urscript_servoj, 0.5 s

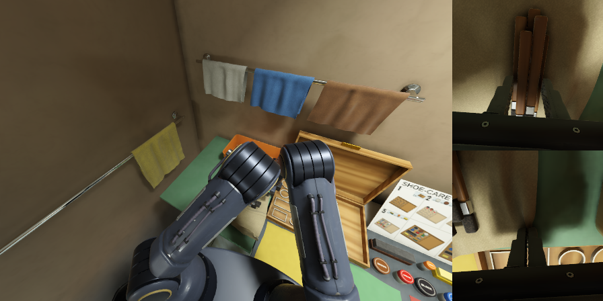R joints -37 62 -36 93 21 38 -79, 494 -87 13, 0 1 -100, 98 -21 0, 2. L joints -55 63 -46 103 -145 -40 76, 432 38 37, 0 0 -100, 98 -17 0, 36. Torso joints 580. Base. Head 15 45. Camera 51 21 736, 68 18 -71, 26 -97 0
servoj([-0.6430, 1.0762, -0.6296, 1.6286, 0.3590, 0.6609, -1.3799]) # right
rq_move(250) # right
servoj([-0.9594, 1.0930, -0.7956, 1.7949, -2.5338, -0.6934, 1.3298]) # left
rq_move(170) # left
set_torso([0.580])
set_base([0.000, 0.000, 0.0000])
set_head([0.2602, 0.7865])

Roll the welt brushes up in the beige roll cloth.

servoj([-0.6367, 1.0823, -0.6253, 1.6289, 0.3613, 0.6548, -1.3832]) # right
rq_move(246) # right
servoj([-0.9276, 1.1014, -0.8831, 1.7227, -2.5073, -0.7876, 1.2522]) # left
rq_move(177) # left
set_head([0.2631, 0.7861])
